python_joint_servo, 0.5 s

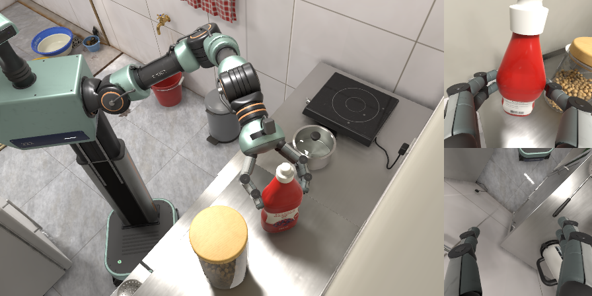R joints 57 0 58 0 -116 -90, 657 -236 1214, 0 0 -100, 0 100 0, 126, tips 0 -75 146, 12 74 147, -12 74 147. L joints 21 112 86 -81 46 -79, 557 638 1644, 90 21 -39, 23 -97 0, 71, tips 0 48 145, 12 -40 147, -12 -40 147. Torso joints 937. Camera 874 531 2272, -57 1 -82, 11 99 -7
right.servo_j([1.002, 0.001, 1.019, 0.001, -2.021, -1.571])
right.gripper.move(0.126)
right.move_thumb(0.000, -0.075, 0.146)
right.move_index(0.012, 0.074, 0.147)
right.move_middle(-0.012, 0.074, 0.147)
left.servo_j([0.360, 1.952, 1.493, -1.415, 0.797, -1.377])
left.gripper.move(0.071)
left.move_thumb(0.000, 0.048, 0.145)
left.move_index(0.012, -0.040, 0.147)
left.move_middle(-0.012, -0.040, 0.147)
torso.move(0.937)

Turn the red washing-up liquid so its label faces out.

right.servo_j([1.000, 0.002, 1.023, 0.002, -2.022, -1.572])
left.servo_j([0.371, 1.904, 1.301, -0.879, 0.929, -2.038])
left.gripper.move(0.056)
left.move_thumb(0.000, 0.027, 0.143)
left.move_index(0.012, -0.022, 0.144)
left.move_middle(-0.012, -0.023, 0.144)
